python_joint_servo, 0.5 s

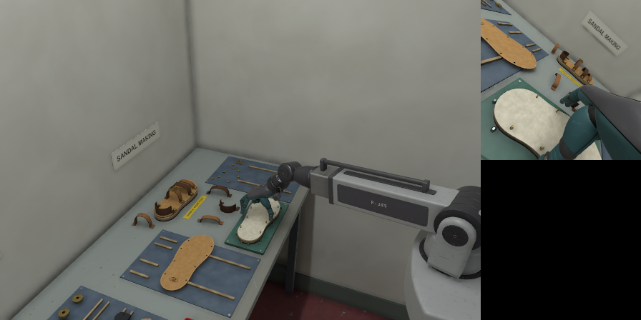R joints 18 80 52 17 -46 -26, 659 -146 858, 1 3 -100, 100 -1 1, 93, tips 15 -10 122, 24 100 120, 7 104 122, -7 28 64, -17 31 56. Torso joints 646. Base. Camera 262 911 1758, 34 -79 -51, -92 -40 0
arm.servo_j([0.323, 1.403, 0.052, 0.295, -0.805, -0.447])
arm.gripper.move(0.093)
arm.move_thumb(0.015, -0.010, 0.122)
arm.move_index(0.024, 0.100, 0.120)
arm.move_middle(0.007, 0.104, 0.122)
arm.move_ring(-0.007, 0.028, 0.064)
arm.move_little(-0.017, 0.031, 0.056)
torso.move(0.646)
base.move(0.000, 0.000, 0.000)

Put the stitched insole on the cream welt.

arm.servo_j([0.096, 1.445, 0.084, 0.118, -0.804, -0.155])
arm.move_index(0.024, 0.102, 0.119)
arm.move_middle(0.007, 0.106, 0.122)
arm.move_ring(-0.008, 0.031, 0.077)
arm.move_little(-0.017, 0.031, 0.068)
